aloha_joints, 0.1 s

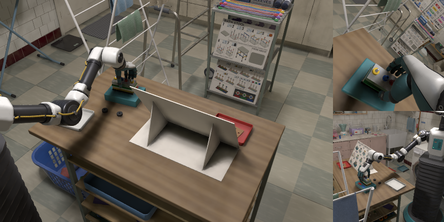R joints 46 25 64 18 -74 3, 628 -462 100, 0 2 -100, 97 -24 -1, 56, tips 15 11 125, 21 82 125, 4 83 126, -13 83 122, -28 85 109. Torso joints 360. Base. Camera -612 -786 993, 76 7 -65, 9 -100 -1
[0.804, 0.443, 1.123, 0.317, -1.287, 0.048, 0.59, 0.015, 0.011, 0.125, 0.021, 0.082, 0.125, 0.004, 0.083, 0.126, -0.013, 0.083, 0.122, -0.028, 0.085, 0.109, 0.360, 0.000, 0.000, 0.000]

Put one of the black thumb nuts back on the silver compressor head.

[0.820, 0.447, 1.141, 0.318, -1.320, 0.050, 0.59, 0.015, 0.011, 0.125, 0.020, 0.082, 0.125, 0.004, 0.083, 0.126, -0.013, 0.083, 0.122, -0.028, 0.084, 0.109, 0.360, 0.000, 0.000, 0.000]
